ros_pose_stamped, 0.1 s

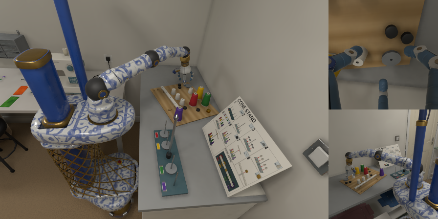R 617 438 938, 20 9 -97, 24 96 14, 80, tips 0 -48 147, 42 24 147, -42 24 146. Base. Camera 274 -671 1603, 13 74 -66, 99 -10 9
pose: {position: {x: 0.6170, y: 0.4377, z: 0.9376}, orientation: {x: 0.130, y: 0.985, z: 0.058, w: 0.096}}
gripper: {position: 0.0802}
thumb: {thumb_x: 0.0000, thumb_y: -0.0480, thumb_z: 0.1465}
index: {index_x: 0.0415, index_y: 0.0239, index_z: 0.1466}
middle: {middle_x: -0.0419, middle_y: 0.0241, middle_z: 0.1463}
base: {forward: 0.0000, left: 0.0000, turn_left: 0.000}

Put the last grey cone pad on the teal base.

pose: {position: {x: 0.6375, y: 0.4559, z: 0.9309}, orientation: {x: 0.138, y: 0.975, z: 0.079, w: 0.157}}
gripper: {position: 0.0806}
thumb: {thumb_x: 0.0000, thumb_y: -0.0483, thumb_z: 0.1466}
index: {index_x: 0.0421, index_y: 0.0244, index_z: 0.1466}
middle: {middle_x: -0.0423, middle_y: 0.0245, middle_z: 0.1463}
